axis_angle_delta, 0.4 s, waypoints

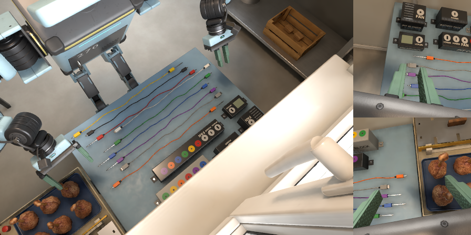R 476 -335 194, 57 6 -82, 10 -99 0, 110. L 474 333 197, 57 -6 -82, -10 -99 0, 22. Base. Camera 780 -191 991, -28 27 -92, 64 77 3

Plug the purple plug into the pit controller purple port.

left position: -0.1 -1.6 -2.2; rotation: 0.58 0.53 -0.62 22.6
base: 0.0 0.0 0.0
